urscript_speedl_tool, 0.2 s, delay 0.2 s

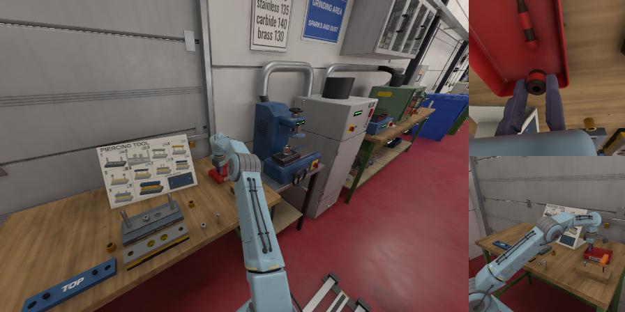R -82 519 763, 0 100 1, 63 1 -77, 24. Base. Camera 585, 0 48 88, 100 0 0

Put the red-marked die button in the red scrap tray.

speedl(in_tool([0.000, 0.002, 0.064, 0.00, 0.00, 0.00]), a=5)
rq_move(255)
set_base([0.000, 0.000, 0.00])
